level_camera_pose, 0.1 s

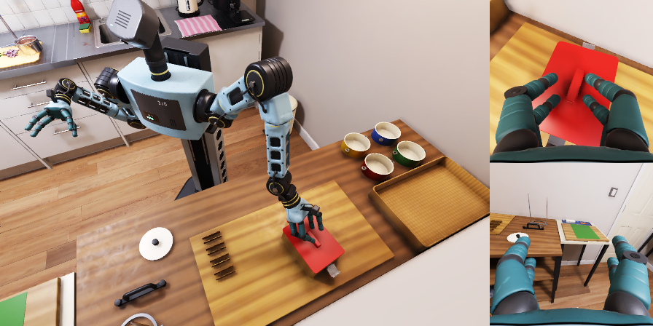R -715 614 636, 16 14 -98, -96 -19 -19, 112, tips 19 -66 131, 19 66 131, -19 66 131, -19 -66 131. L 219 769 306, 53 72 -44, -64 0 -77, 37, tips 19 27 131, 19 -27 131, -19 -25 131, -19 26 131. Base. Camera 1706, 0 79 62, 100 1 0
R321654409516514402404481481112t500500500i500500500m500500500r500500500 L555692326553572456436500423037t500500500i500500500m500500500r500500500 B500500500

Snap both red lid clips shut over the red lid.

L555688326553572456436500423036i500502500
